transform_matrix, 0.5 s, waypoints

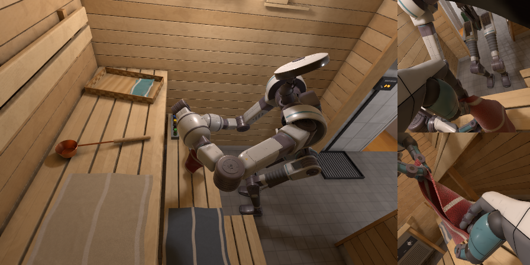R 572 67 177, -73 62 -29, 65 76 -1, 36, tips 21 30 153, 30 86 155, 6 87 154. L 603 121 348, 0 0 -100, 86 52 0, 0, tips 21 -47 154, 30 -66 156, 6 -64 153. Base. Camera 593 1005 1230, 1 -72 -69, -99 -11 11
right matrix: -0.217 0.650 -0.728 0.572 0.192 0.760 0.621 0.067 0.957 -0.005 -0.290 0.177; gripper: 0.036; thumb: 0.021 0.030 0.153; index: 0.030 0.086 0.155; middle: 0.006 0.087 0.154
left matrix: -0.518 0.856 -0.002 0.603 0.856 0.518 -0.004 0.121 -0.003 -0.004 -1.000 0.348; gripper: 0.000; thumb: 0.021 -0.047 0.154; index: 0.030 -0.066 0.156; middle: 0.006 -0.064 0.153
base: 0.000 0.000 0.000

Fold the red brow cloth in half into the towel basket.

left matrix: -0.517 0.856 -0.002 0.603 0.856 0.517 -0.004 0.121 -0.002 -0.004 -1.000 0.349; thumb: 0.022 -0.060 0.150; index: 0.029 -0.054 0.152; middle: 0.006 -0.063 0.153
